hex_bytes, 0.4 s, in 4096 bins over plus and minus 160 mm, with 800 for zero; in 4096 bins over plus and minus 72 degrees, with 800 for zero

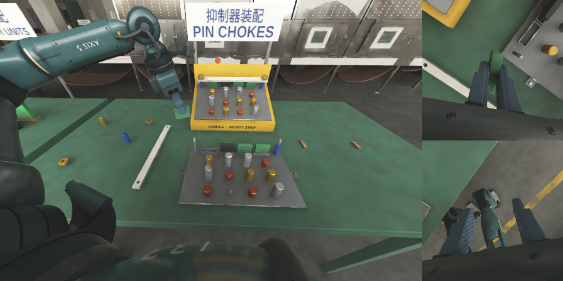R 425 164 74, 0 100 0, 77 0 -64, 50. L -95 209 406, 23 97 11, 37 1 -93, 11. Base. Head 23 40. Camera 1217, 0 64 77, 100 0 0

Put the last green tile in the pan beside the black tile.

8008008008008008008C9A34AF9A2778C80299DFF0800800800800800
